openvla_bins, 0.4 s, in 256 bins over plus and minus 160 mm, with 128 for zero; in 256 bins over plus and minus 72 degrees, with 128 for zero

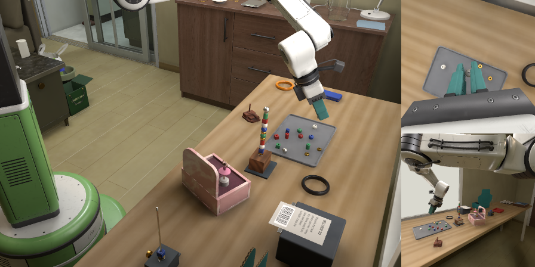R 361 -61 1042, 48 73 49, -1 56 -83, 15. Base. Camera 1413, 0 -83 -56

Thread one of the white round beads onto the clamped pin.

84 133 66 128 128 128 29 128 128 128
